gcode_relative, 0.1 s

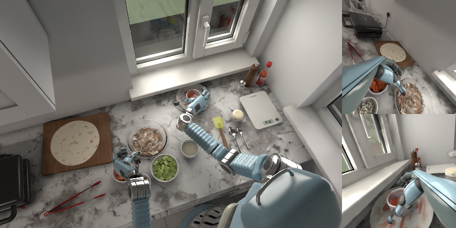R 468 -574 54, 64 -46 -61, -54 -84 7, 108, tips 16 25 126, 25 153 127, 7 153 127, -11 154 123, -28 154 104. L 564 -88 194, -5 -86 -50, -89 -19 41, 48, tips 16 -57 128, 25 -122 127, 6 -122 127, -11 -123 122, -27 -126 106. Camera 263 140 1194, 20 -42 -88, -89 -45 1

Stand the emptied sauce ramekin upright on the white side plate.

T1 G91 G1 X-8.7 Y-0.1 Z10.8
T2 G91 G1 X0.0 Y0.0 Z0.0 A0.0 B0.0 C0.0 S48.2
